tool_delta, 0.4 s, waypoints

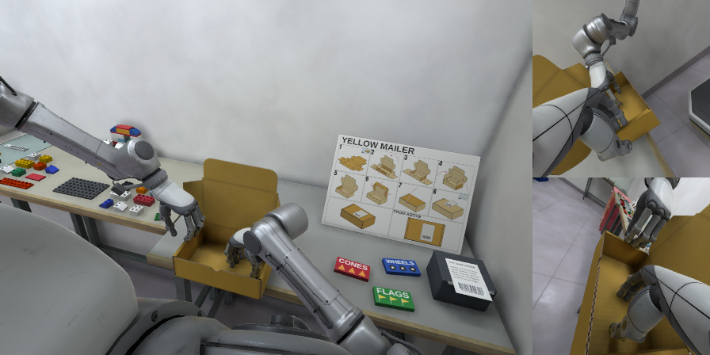R -25 618 580, 1 100 1, -77 0 64, 49, tips 13 19 134, 25 83 135, 6 85 135, -12 84 132. L -194 553 629, 3 100 -1, -96 3 28, 26, tips 15 -28 134, 24 -69 133, 6 -71 133, -12 -74 132. Base. Camera 1437, 3 50 86, 100 -6 0

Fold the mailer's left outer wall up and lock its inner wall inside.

R501499511499502499497t500503500i501502500m500496501r500500500 L500505519497500500509t500500499i501488505m500493504r500500500 B500500500
